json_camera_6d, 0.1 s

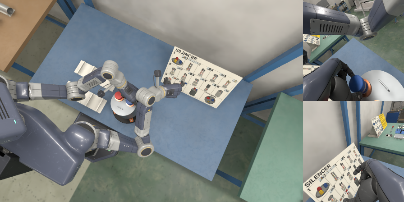R 118 -105 959, 14 -48 86, 98 21 -3, 44, tips 15 7 125, 15 87 126, 6 44 74, -10 40 66, -21 39 60. L -114 -4 1001, -6 25 97, -80 -60 10, 23, tips 15 -19 124, 15 -70 125, 7 -45 62, -10 -43 55, -22 -42 51. Base. Camera 1260, 1 -18 -98
{"right": {"position": [0.118, -0.105, 0.959], "rotation": [0.168, -0.848, -0.502, 0.976, 0.213, -0.033], "gripper": 0.044, "thumb": [0.015, 0.007, 0.125], "index": [0.015, 0.087, 0.126], "middle": [0.006, 0.044, 0.074], "ring": [-0.010, 0.040, 0.066], "little": [-0.021, 0.039, 0.060]}, "left": {"position": [-0.114, -0.004, 1.001], "rotation": [-0.602, 0.765, -0.230, -0.797, -0.595, 0.104], "gripper": 0.023, "thumb": [0.015, -0.019, 0.124], "index": [0.015, -0.070, 0.125], "middle": [0.007, -0.045, 0.062], "ring": [-0.010, -0.043, 0.055], "little": [-0.022, -0.042, 0.051]}, "base": [0.000, 0.000, 0.000]}

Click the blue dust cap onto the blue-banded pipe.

{"right": {"position": [0.118, -0.105, 0.959], "rotation": [0.168, -0.848, -0.502, 0.976, 0.213, -0.033], "gripper": 0.043, "thumb": [0.015, 0.007, 0.124], "index": [0.015, 0.087, 0.126], "middle": [0.006, 0.044, 0.074], "ring": [-0.010, 0.040, 0.065], "little": [-0.021, 0.039, 0.059]}, "left": {"position": [-0.114, -0.002, 1.008], "rotation": [-0.602, 0.766, -0.226, -0.797, -0.594, 0.110], "gripper": 0.009, "thumb": [0.017, -0.039, 0.120], "index": [0.018, -0.051, 0.120], "middle": [0.007, -0.045, 0.063], "ring": [-0.010, -0.042, 0.056], "little": [-0.022, -0.042, 0.051]}, "base": [0.000, 0.000, 0.000]}
